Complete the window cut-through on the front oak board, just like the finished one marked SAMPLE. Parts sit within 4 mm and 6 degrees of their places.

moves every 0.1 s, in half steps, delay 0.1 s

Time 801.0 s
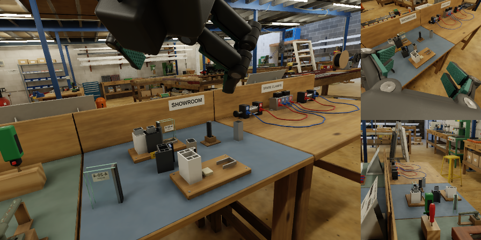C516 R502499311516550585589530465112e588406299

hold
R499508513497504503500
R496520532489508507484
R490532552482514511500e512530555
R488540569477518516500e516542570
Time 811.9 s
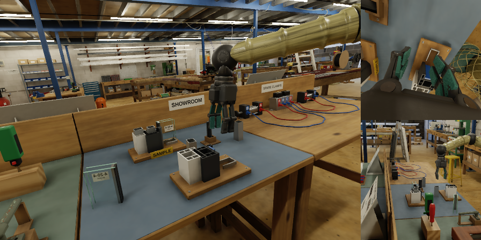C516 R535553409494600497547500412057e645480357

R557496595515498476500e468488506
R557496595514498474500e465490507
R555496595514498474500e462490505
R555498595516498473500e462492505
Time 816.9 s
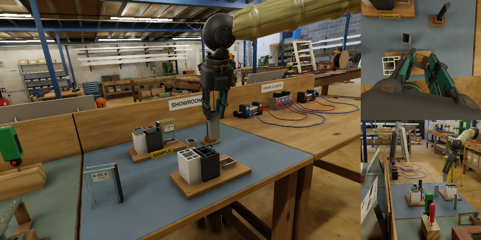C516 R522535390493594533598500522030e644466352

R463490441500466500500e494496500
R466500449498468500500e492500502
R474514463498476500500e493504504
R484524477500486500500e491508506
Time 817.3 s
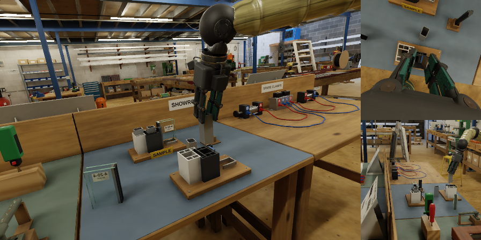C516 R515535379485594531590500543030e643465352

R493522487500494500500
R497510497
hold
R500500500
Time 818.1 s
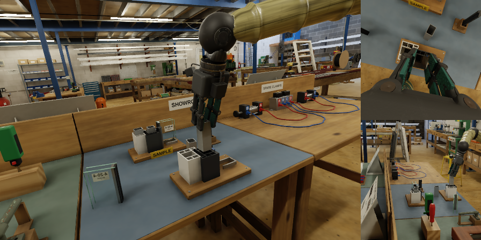C516 R514538378485594530589500545030e642467353

R501506498
R500506498
R500510498
R500512498
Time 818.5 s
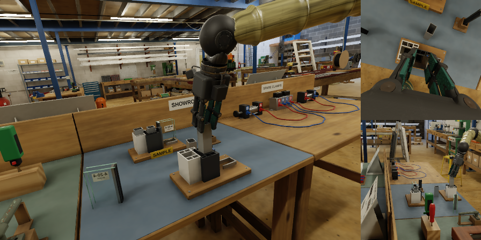C516 R514540377484594530589500545031e642467353

R500510500
hold
hold
R500502500
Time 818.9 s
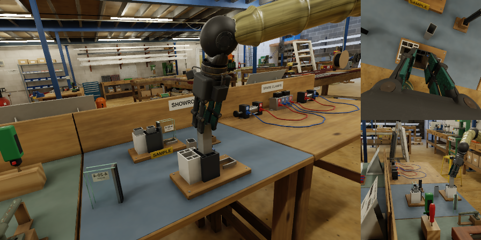C516 R515540377484594530589500545030e642467353

R500494500
R500490500
R500488498
R500492498
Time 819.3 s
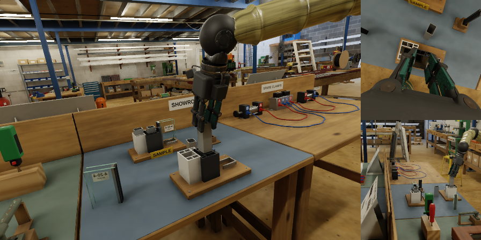C516 R515539377485594530589500545030e642466353

hold
hold
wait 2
R500500498
R500504498
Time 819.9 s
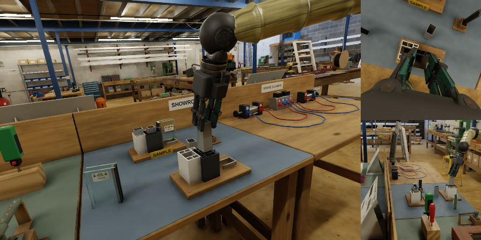C516 R515539377485594530589500545030e642466353

hold
hold
R500500498
R500504498
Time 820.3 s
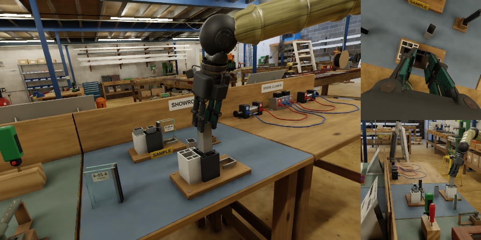C516 R515539377485594530589500545030e642466353

R500510500e499510504
R500512500
R500510500
hold
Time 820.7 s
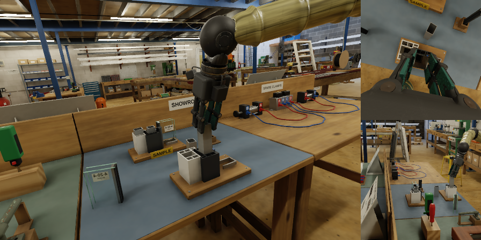C516 R515540377485594530589500545030e642467353

hold
R500506500
R500500500
hold
R502500501
R501500504
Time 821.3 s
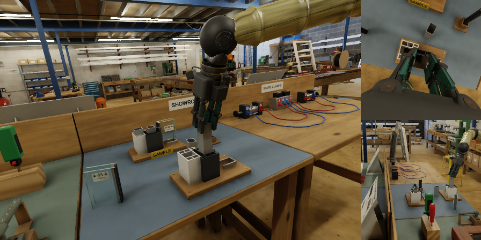C516 R515540378485594530589500545030e643467353

R499500504
R494500501
R493498498
R495498495
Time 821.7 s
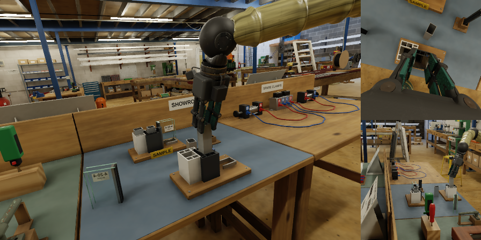C516 R514540378485594530589500545030e642467353

R496498493
R500498492
R502500493
R505500497
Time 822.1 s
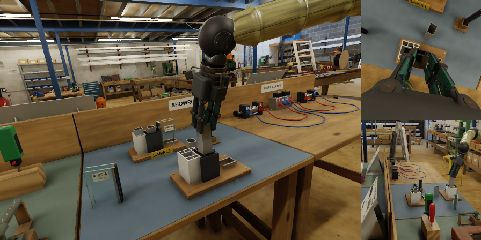C516 R514540377485594531589500545031e642466353

R505500497
R504500501
R503500503
R501498506
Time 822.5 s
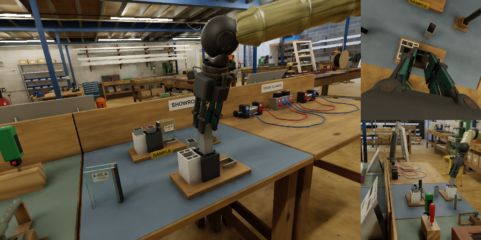C516 R515540377484594530589500545030e643467353

R499498504
R496500501
R495502497
R497504495
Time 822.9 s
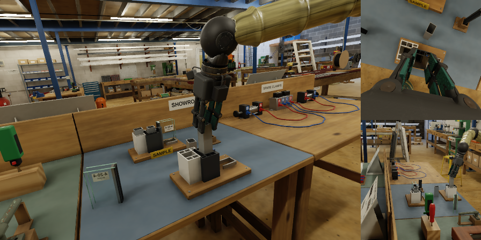C516 R515540378485594530589500545030e642467353

R499506496
hold
hold
hold
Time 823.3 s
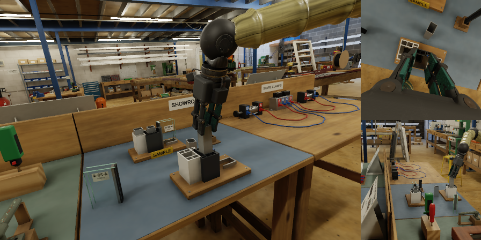C516 R515541377485594530589500545030e642467353

R498508499e499510504
R500520498e500514506
R500534500e498516509
R500540500
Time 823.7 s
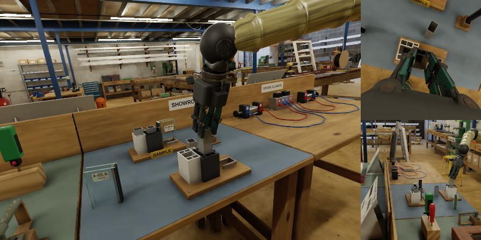C516 R515547377485594530589500545030e642469354

R500542498
R500540498
R500532498
R500524500
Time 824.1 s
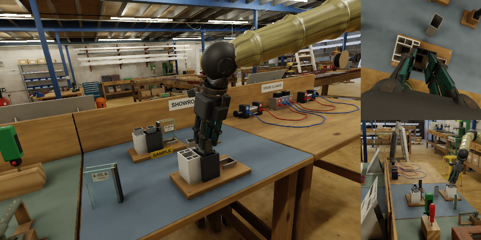C516 R515554377485594530589500545030e641472356

R500516498
R500510498e501510504
hold
hold
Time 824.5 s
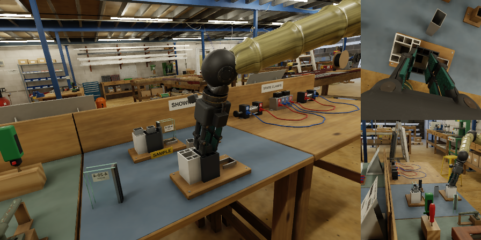C516 R515557377484594530589500545030e640473356

hold
hold
R500500500500500500510
R500500500500500500509
hold
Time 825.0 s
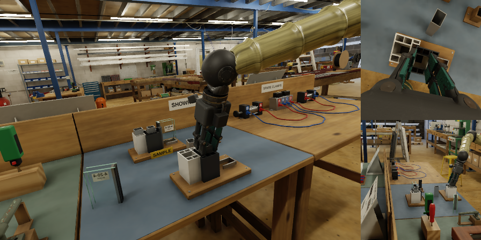C516 R515557377484594530589500545040e641473356

hold
hold
hold
R500476498
R497456503
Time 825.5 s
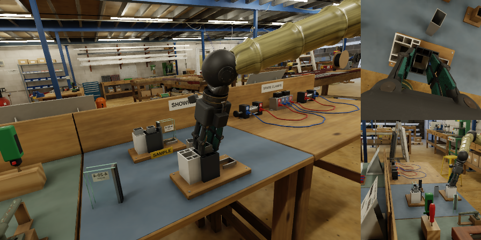C516 R515557377484594530589500545040e641473356

R489454530500506500500e489486497
R478466559500514500515e470492503
R469484580500516498500e455496509
R469496588500518500500e450504513
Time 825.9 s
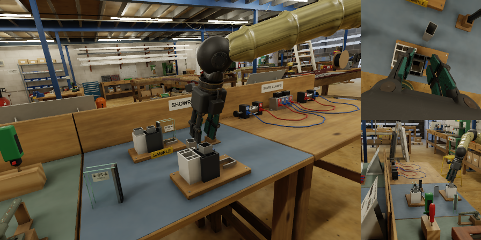C516 R511548386486594531592500540048e635470356

R471512582500516500500e450512515
R476526570502514500500
R485536545502510500500
R493536520
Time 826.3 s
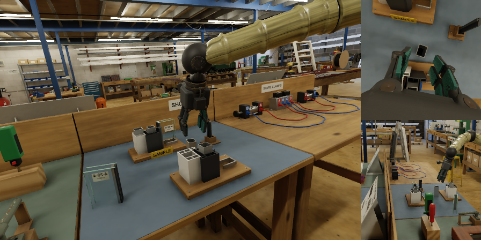C516 R505553403491595531596500528055e626473359

R499522504
hold
hold
hold
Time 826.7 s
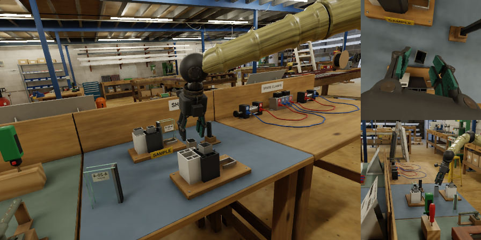C516 R505556404491594532596500528055e625474360

R499520502
R496540507e492520508
R496544509e492526510
R498530507
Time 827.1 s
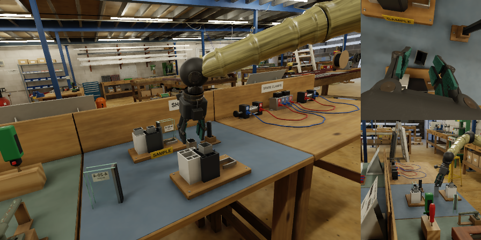C516 R505562405491594532596500528055e623477361

R499514502
R498502499
hold
R500498500500502500460
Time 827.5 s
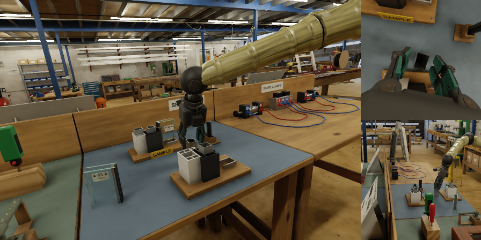C516 R504564406491594532596500528055e623478361

R500498500500502500460
R500500498500500500460
R500500498500500500468
hold
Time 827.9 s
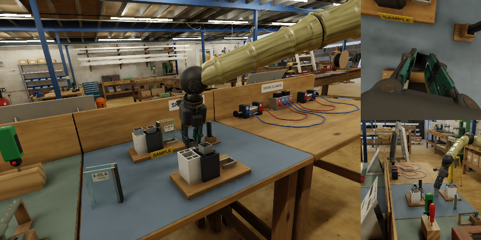C516 R504564406491594532596500527028e623478361

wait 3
R500500500
hold
hold
R500474500
R500444498502504500500
R497418488500514500500e501464487
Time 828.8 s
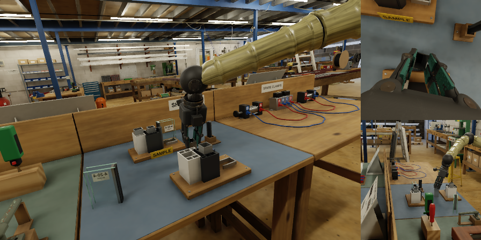C516 R505561406491594532596500527029e623475360

R495410479500524500500e494460485
R493422473500532500500e483458484
R493442471502536500500e478460485
R495456470500536500500e474466488
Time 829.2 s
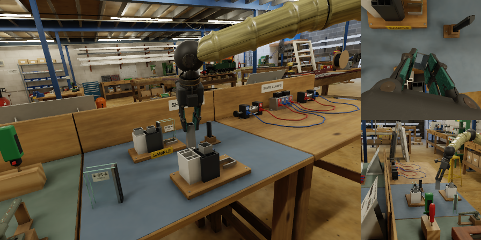C516 R504544401497594533600501508029e621467357

R495464472500536500500e474470488
R495472472500538500500e470474489
R495474470500538500500e470474489
R495478470500536498500e471476491
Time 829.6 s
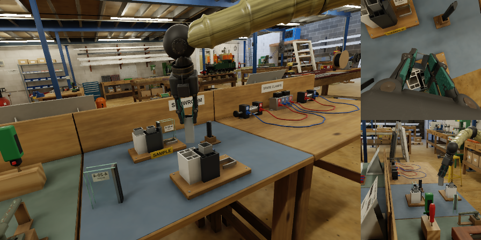C516 R503537395506594533598501480029e616460354

R495482470500536498500e471480491
R493484471500536500500e471480491
R495484470500536500500e473482490
R495484470500536500500e473482490
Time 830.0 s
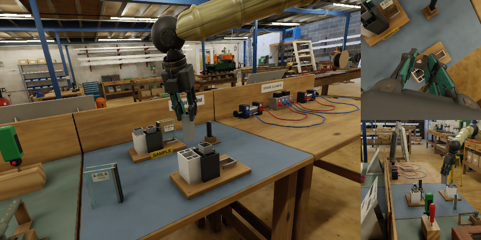C516 R502533389515594530589501455029e610456352

R495488470500536500500e473486490
R495490470500538500500e475486492
R495492470500538500500e475488492
R495494472500536500500e475488492
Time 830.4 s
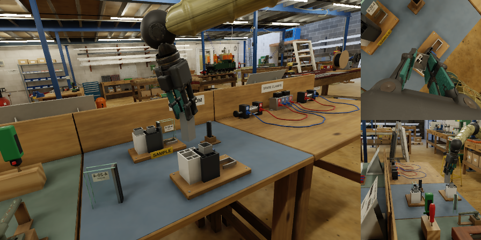C516 R501531383522594525573501432029e604453350

R493500473500534500500e478492493
R493506473500532500500e479496497
R496516476500530498500
R498526482500522498500
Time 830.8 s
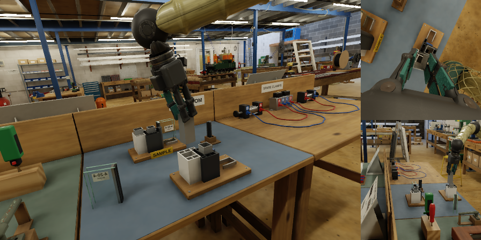C516 R500532377528594518553501415029e600452349

R497532488500514500500
R499524494
R500512498
hold
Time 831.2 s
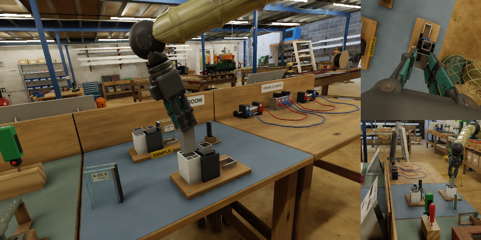C516 R500538375530594516545500411029e598453350

R500500498
hold
hold
R500502498
R500506498
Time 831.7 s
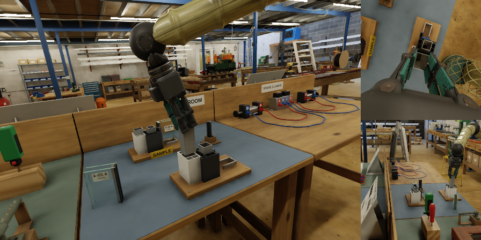C516 R500538375529594516546500411029e598453350

R500508498
R500508500
R500510500e501510506
R500512498
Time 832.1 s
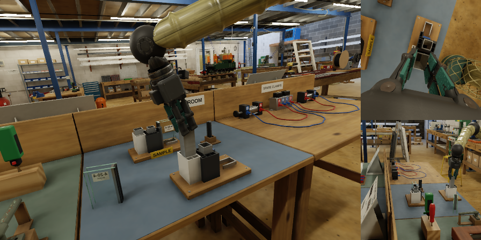C516 R500541375530594516546500411029e598454351

R500508498
hold
hold
hold
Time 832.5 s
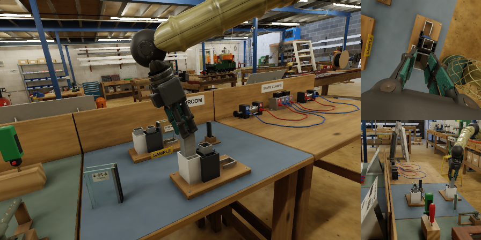C516 R500542375529594516546501411029e598455351

R500510500
R500522500
R500532500
R500538500
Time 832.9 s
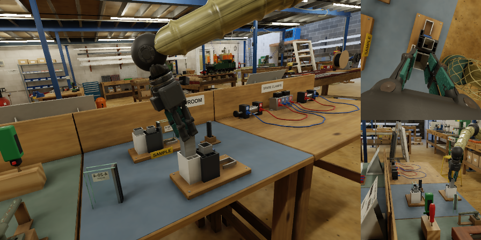C516 R500546375529594516546500411029e597456352

R500540498e495522512
R500540498
R500534498
R500526498
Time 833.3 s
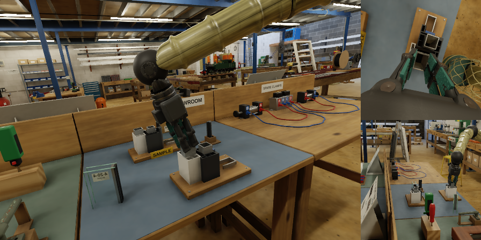C516 R500555375530594516546500411029e596460354

R500514498
R500508500
R500504500
hold
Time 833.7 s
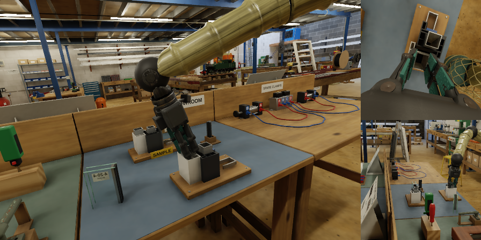C516 R500557375529594516546501411029e595461354

hold
R500502500500500500510
R500502500500500500509
hold
hold
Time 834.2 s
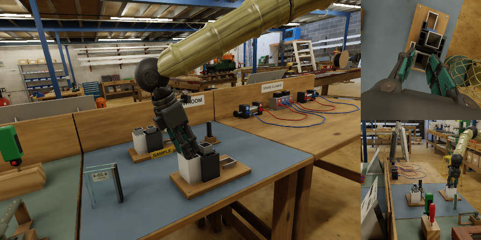C516 R500557375529594516546501411038e595461354

R500498498
hold
hold
R500474500
R502452508e513484493
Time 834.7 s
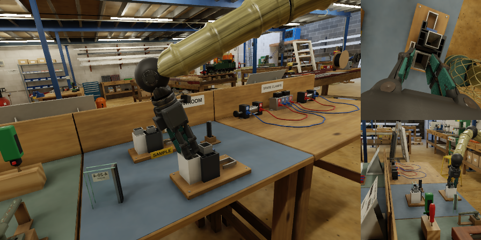C516 R500556375530594516546500411038e595460353

R516452537e522494499
R530472569500500500512e528506505
R535486590e527512510
R538494594e523516511
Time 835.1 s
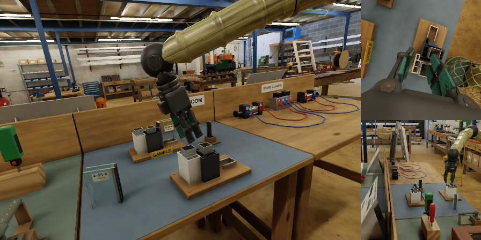C516 R506548390529594515546500411050e601460354

R538498594e519520512
R538500595e515522511
R541500597e511518510
R540500595e509520510
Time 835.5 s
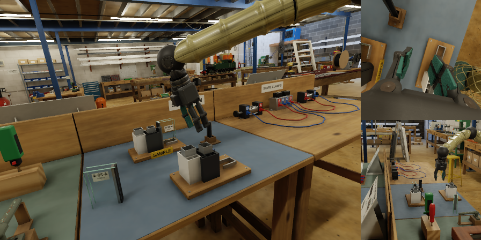C516 R513548409529594515545500411050e605465356

R538498594502500500500e503524512
R538500594e497526513
R537500596e492522510
R538500595e488526511
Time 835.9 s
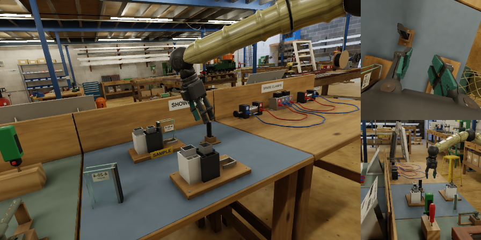C516 R521548430530594515545500411050e605470359

R537504592e485532514
R534508584e483530513
R524518562e482526511
R513524536e490524509
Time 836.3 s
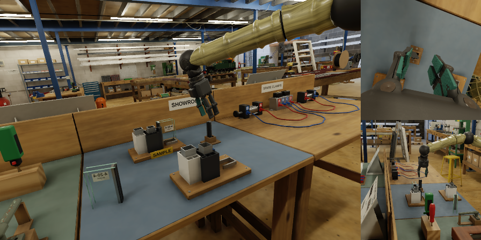C516 R529550448529594514545500411050e602476361

R503516514
hold
R498498499
hold
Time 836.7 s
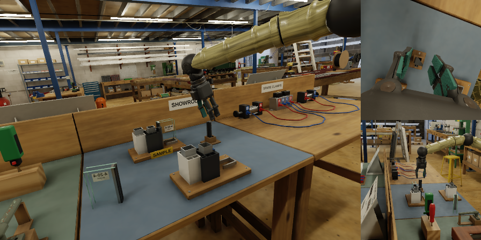C516 R529552449530594515545500411050e601478362

R498504500
R502518500
R506532500
R507536502500500498500
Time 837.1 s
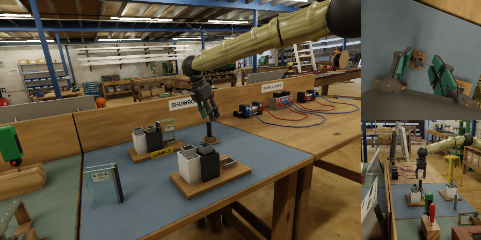C516 R530556450530594516545501411050e601479362

R505528503
R502514500
hold
hold
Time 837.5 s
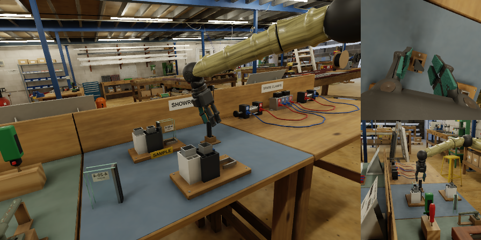C516 R531560450530594515545500411050e601481363

R500498500500500500460
R498498500500500500460
R500498498500500500460
R500498498500500500471
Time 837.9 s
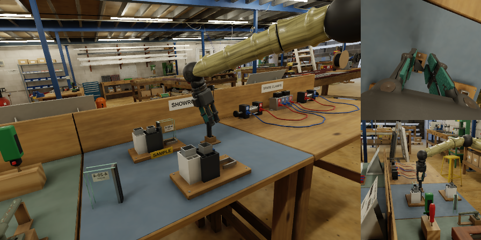C516 R531560450530594515545500411022e601481363

hold
hold
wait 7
R500476498
R499456496e507484494
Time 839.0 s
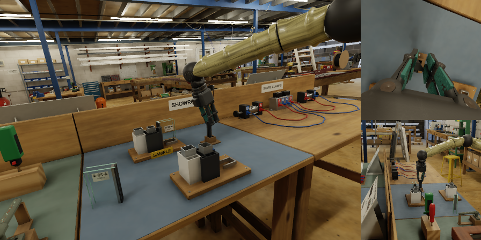C516 R531558450530594515545500411022e601480362

R499446486e513478493
R499450471e518472491
R496456443e532462488
R496462417e544456485
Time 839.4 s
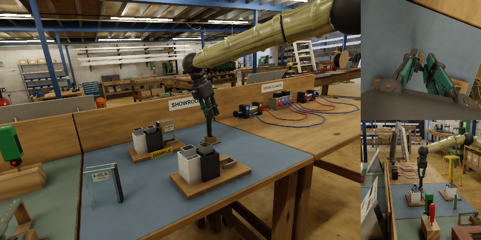C516 R530549446530594516545500411022e606474360

R496466402e549454481
R493470399e545458481
R493474399e541464482
R493476399e537468482
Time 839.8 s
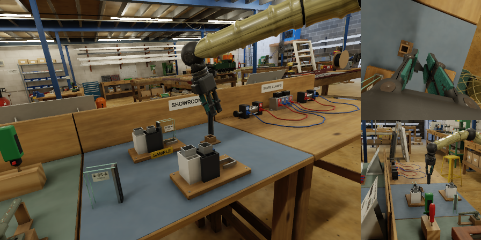C516 R529542425530594517546501411022e616464356

R495474396e534468481
R495474396e528468481
R493474397e526470481
R493476399e522472482
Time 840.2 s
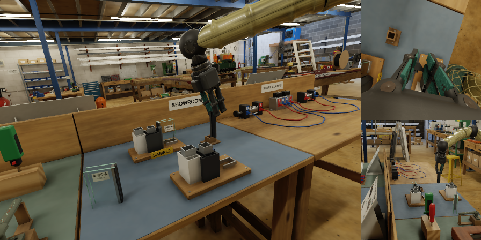C516 R529537403530594517546501411022e623457352

R494480401e516474483
R493484407e511478485
R492498428
R492510451
